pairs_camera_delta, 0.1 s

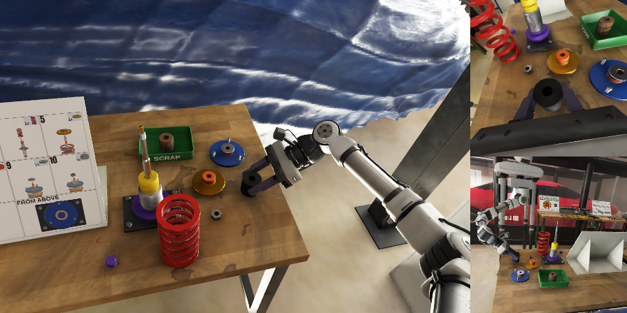R 39 65 849, -83 50 26, -25 -73 63, 47. Camera 1446, 10 -68 -73

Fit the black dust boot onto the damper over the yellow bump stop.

position x=+2 y=-32 z=-36 rotation rx=+0.1 ry=-0.3 rz=-0.4 grip=-15
